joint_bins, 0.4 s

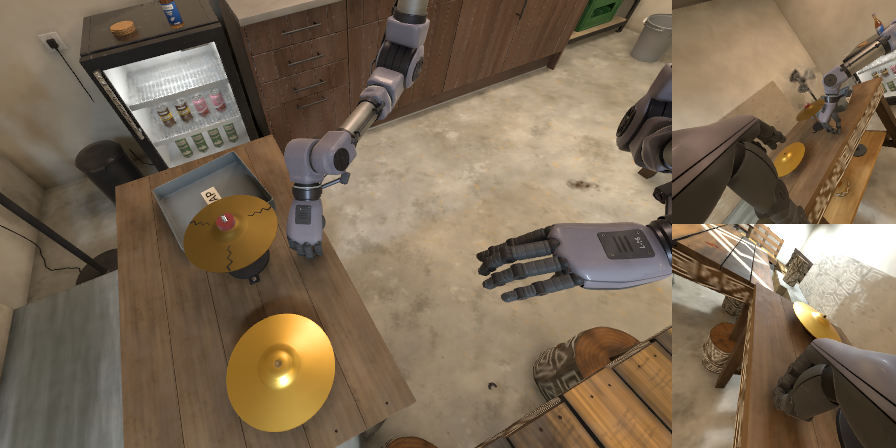R joints 2 5 85 24 -55 -33, 478 -257 817, 0 0 -100, 90 43 0, 0, tips 15 41 124, 21 52 126, 5 51 125, -11 51 122, -29 52 109. L joints 7 3 116 54 -87 -48, 476 113 1043, 16 -35 -92, -40 83 -38, 96, tips 15 12 123, 26 -105 124, 5 -106 125, -16 -106 122, -40 -102 103. Torso joints 594. Base. Camera 767 18 1448, -48 -35 -81, -51 86 -7

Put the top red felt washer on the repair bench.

117 127 161 118 117 140 70 127 106 130 130 150 131 128 143 129 126 143 129 125 142 129 128 128 128 128 128 128 255 128 128 128 128 128 128 128 128 128 128 128 128 128 128 128 128 128 128 128
